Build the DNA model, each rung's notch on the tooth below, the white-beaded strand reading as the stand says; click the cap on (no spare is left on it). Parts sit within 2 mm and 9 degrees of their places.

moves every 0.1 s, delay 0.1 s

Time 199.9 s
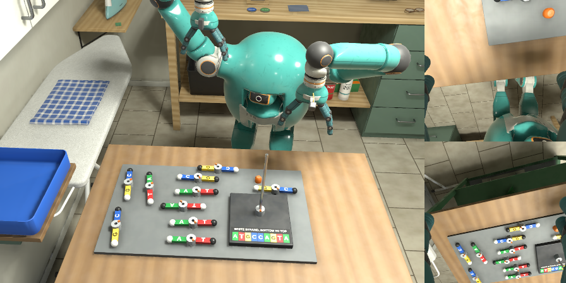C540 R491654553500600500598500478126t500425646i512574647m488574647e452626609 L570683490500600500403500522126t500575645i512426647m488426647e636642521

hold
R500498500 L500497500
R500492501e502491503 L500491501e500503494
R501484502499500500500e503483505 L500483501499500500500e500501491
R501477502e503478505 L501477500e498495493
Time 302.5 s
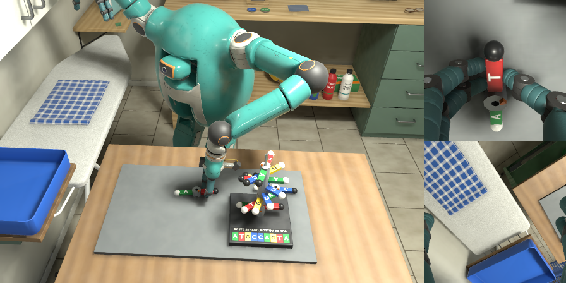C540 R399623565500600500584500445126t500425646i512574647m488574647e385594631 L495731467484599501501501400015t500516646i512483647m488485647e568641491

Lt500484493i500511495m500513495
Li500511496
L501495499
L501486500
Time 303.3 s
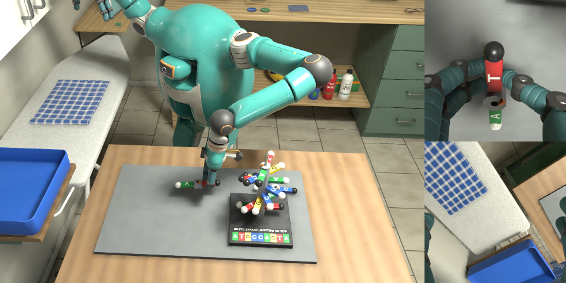C540 R399623565500600500584500445126t500425646i512574647m488574647e385594631 L498716466484599500501500400012t500514645i512484646m488486646e573636495

L518449491500503500500
L519449489500508500500e511486514
L519449485501518500500
L518450481501529499500
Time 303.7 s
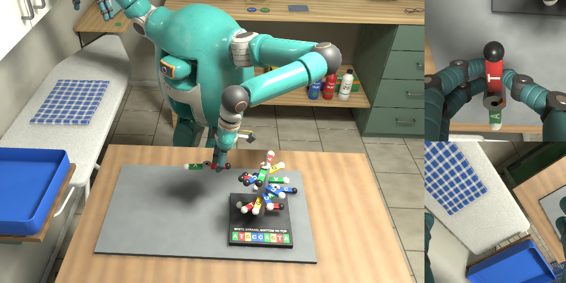C540 R399623565500600500584500445126t500425646i512574647m488574647e385594632 L506694461484599502487500401012t500514645i512484646m488486646e578631501

L518451478501535498500
L518452477500537499500
L521455477500538499500
L525461476500537498500
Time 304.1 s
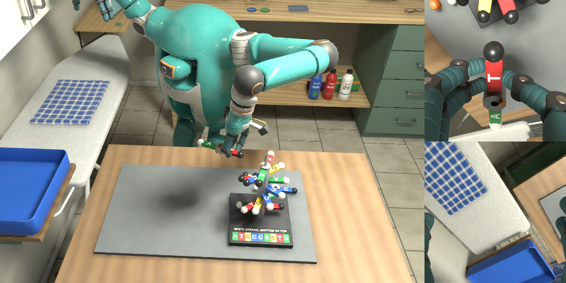C540 R399623565500600500584500445126t500425646i512574647m488574647e385594631 L513675452488599510444501417012t500514645i512484646m488486646e575629499

L529469473499537498500
L533478472499536498500
L533488475499531498500
L530497479499524499500
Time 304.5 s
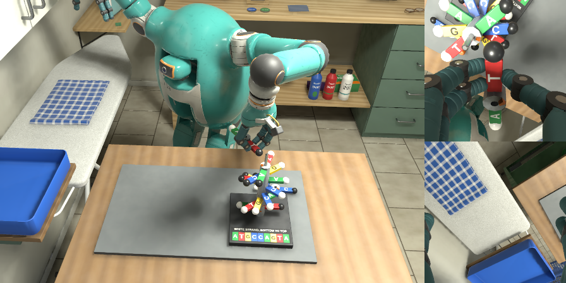C540 R399623565500600500584500445126t500425646i512574647m488574647e385594631 L527663441497599514409503458012t500514645i512484646m488486646e567627495

L525501484499514499500e496498498
L519502489499506499500
L512502493
L505505497
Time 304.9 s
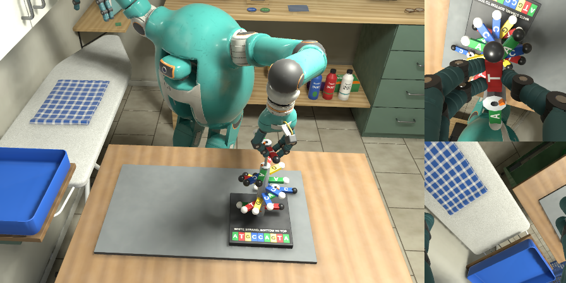C540 R399623565500600500584500445126t500425646i512574647m488574647e385594631 L537663435500599513403504475012t500514645i512484646m488486646e564627493

hold
hold
hold
L499503501500502500500
L498506501500504500500
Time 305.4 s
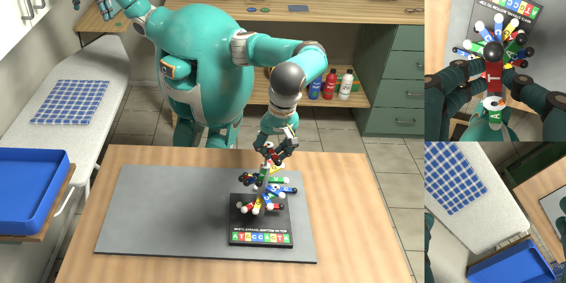C540 R399623565500600500584500445126t500425646i512574647m488574647e385594631 L538664435501599513403504475012t500514645i512484646m488486646e565627494

L499508500500504500500
L500509500
L500510500
L500510500
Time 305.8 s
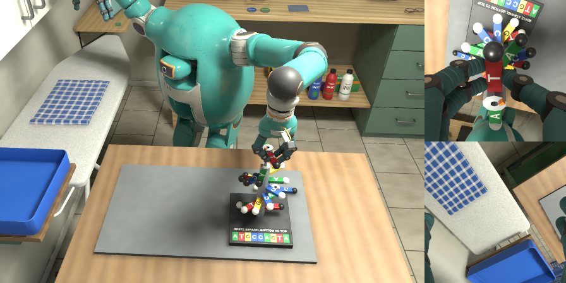C540 R399623565500600500584500445126t500425646i512574647m488574647e385594631 L537668435501599513402504480012t500514645i512484646m488486646e566629494

L500512500
L500515500500500501500
L500515500
L500512500501500500500
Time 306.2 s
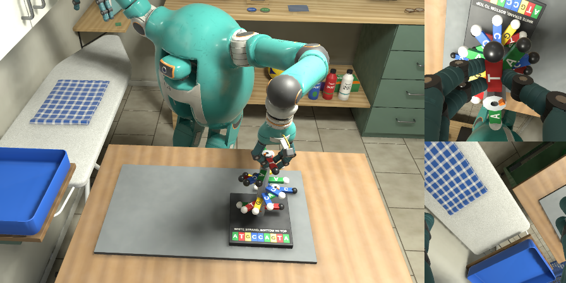C540 R399623565500600500584500445126t500425646i512574647m488574647e385594631 L537672435501599513402503480012t500514645i512484646m488486646e568630494

L500509500501500500500
L499507500
L500504500
hold
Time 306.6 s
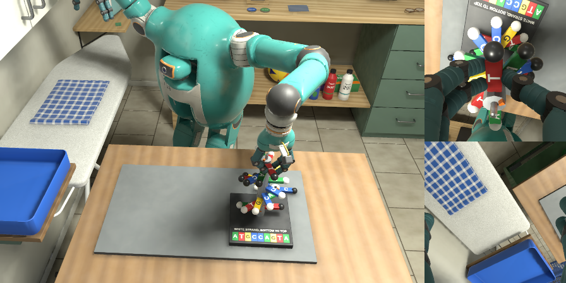C540 R399623565500600500584500445126t500425646i512574647m488574647e385594631 L537677435500599514402503480012t500514645i512484646m488486646e568631494

hold
Lt500490495i500508497m500510496
Lt500496499i500503499m500503499
Lt500501500i500499500m500499500
Lt500502500i500498500m500498500
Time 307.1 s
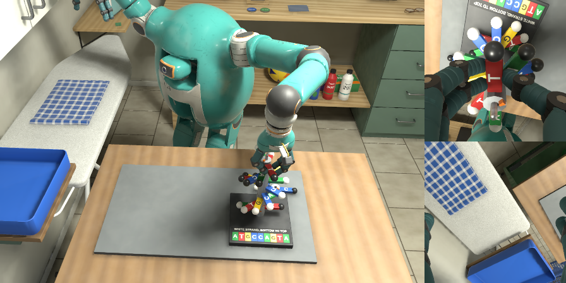C540 R399623565500600500584500445126t500425646i512574647m488574647e385594631 L537677435500599514402503480014t500515645i512483647m488485647e568632494

Lt500503500i500497500m500497500
Lt500504500i500496500m500496500
Lt500506500i500495500m500495500
Li500497500
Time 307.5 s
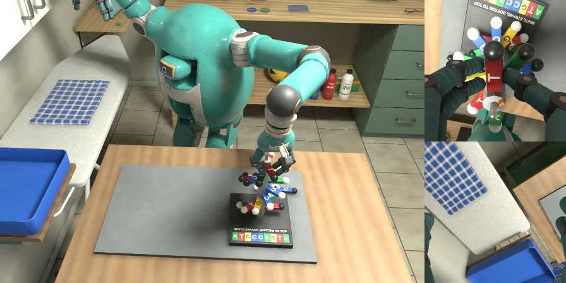C540 R399623565500600500584500445126t500425646i512574647m488574647e385594631 L537677435500599514402503480020t500518645i512480647m488482647e568632494

hold
Lt500502500
L500499500m500499500
L500492499
L501484499
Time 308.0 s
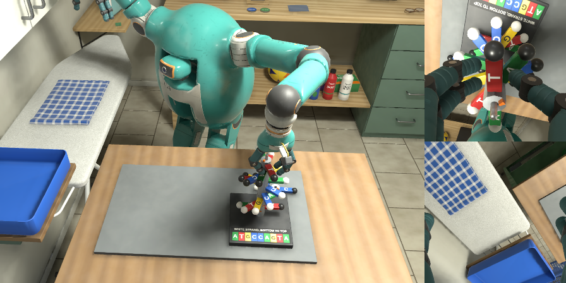C540 R399623565500600500584500445126t500425646i512574647m488574647e385594631 L537677435500599514402503480028t500523645i512478647m488478647e568631494

L501477499
L500472500
L500474507
L500479516
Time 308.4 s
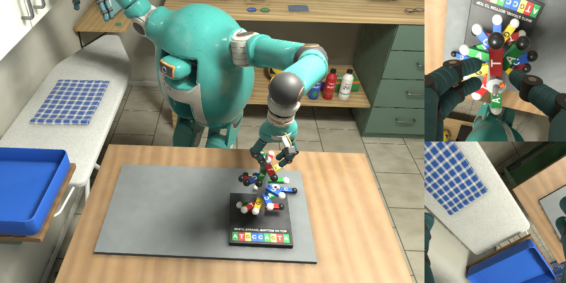C540 R399623565500600500584500445126t500425646i512574647m488574647e385594631 L537668435500599514402503480028t500523645i512478647m488478647e566629493

L501486528
L501492537500499500500
L502499544500496500500
L501507546499493500500
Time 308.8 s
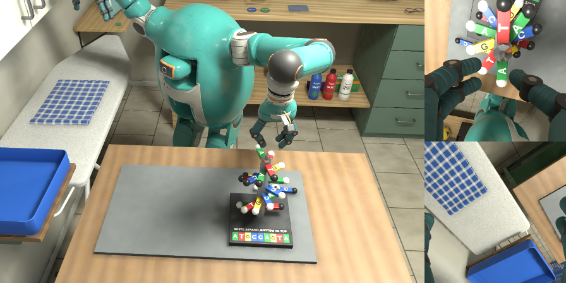C540 R399623565500600500584500445126t500425646i512574647m488574647e385594631 L537661446500599514402503479028t500523645i512478647m488478647e573627499

L500520544498490500500
L500530540498489500500
L500539533498489500500
L500544527497489500500
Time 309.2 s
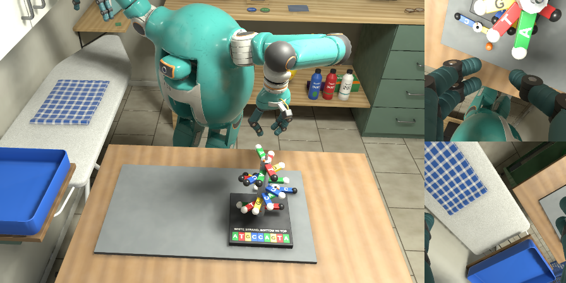C540 R399623565500600500584500445126t500425646i512574647m488574647e385594631 L537668465499599510406503467028t500523645i512478647m488478647e588629512

L500547522497489500500
L500548519498489500500e513506516
L500549516498489500500
L499549514497489500500
